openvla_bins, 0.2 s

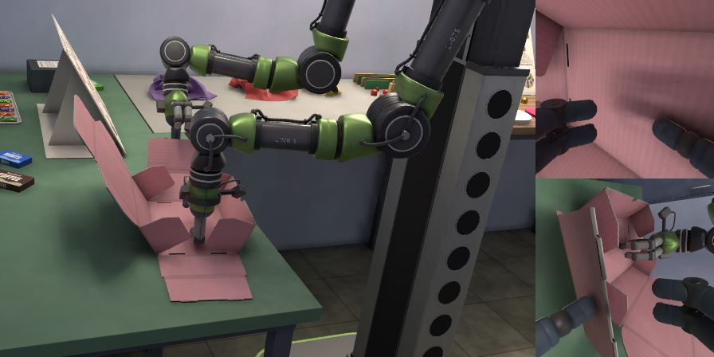R -193 -83 1523, 18 73 -66, 21 -68 -70, 45, tips 0 -32 130, 12 30 130, -12 30 130. L -154 83 1383, -26 48 84, 11 88 -47, 45, tips 0 32 129, 12 -31 130, -12 -30 131. Base. Camera 650, 13 -91 -38

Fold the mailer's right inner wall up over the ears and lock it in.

136 124 101 121 127 127 91 128 128 128 128 128 128 128 128 128 128 128 128 128 128 128 123 128 128 128 128 128 128 128 128 128 128 128 128
